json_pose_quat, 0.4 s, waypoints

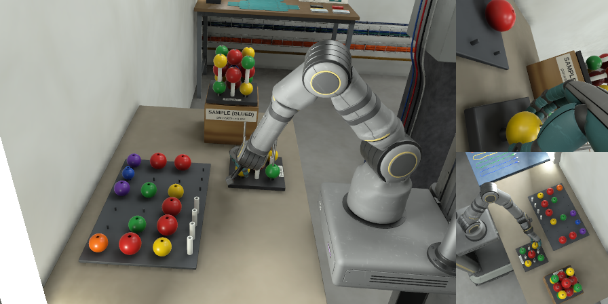R 383 -227 49, -22 -39 -89, 51 -83 24, 37, tips 13 14 105, 18 64 105, 3 64 105. Base. Camera 396 811 747, 3 -85 -53, -100 -6 4
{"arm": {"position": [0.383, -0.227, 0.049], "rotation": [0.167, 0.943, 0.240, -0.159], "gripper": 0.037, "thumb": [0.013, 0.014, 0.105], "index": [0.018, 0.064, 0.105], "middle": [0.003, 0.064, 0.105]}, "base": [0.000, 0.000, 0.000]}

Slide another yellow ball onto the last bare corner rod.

{"arm": {"position": [0.383, -0.227, 0.059], "rotation": [0.164, 0.944, 0.240, -0.155], "gripper": 0.041, "thumb": [0.013, 0.012, 0.105], "index": [0.018, 0.066, 0.105], "middle": [0.003, 0.067, 0.105]}}
